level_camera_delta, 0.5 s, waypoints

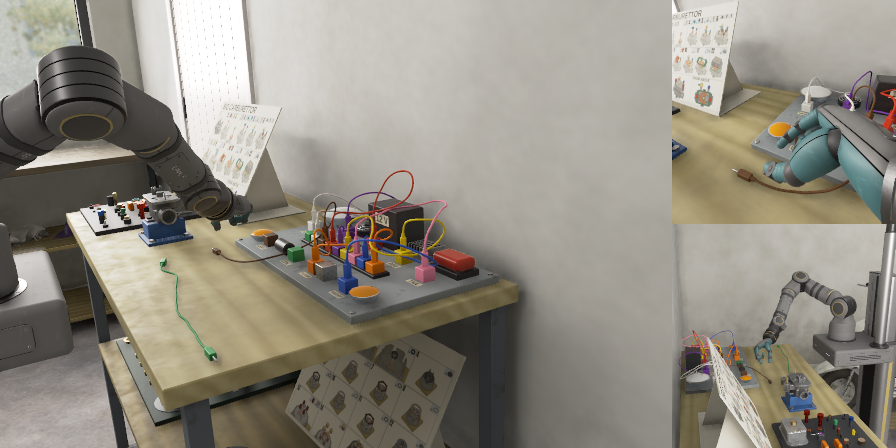R -232 303 1161, -41 67 62, 81 -5 59, 12, tips 13 22 104, 13 57 105, 5 37 62. Base. Camera 378, -2 26 96, 100 6 0

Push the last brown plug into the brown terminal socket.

R484534506517506519500t500500500i500500500m500500500 B500500500
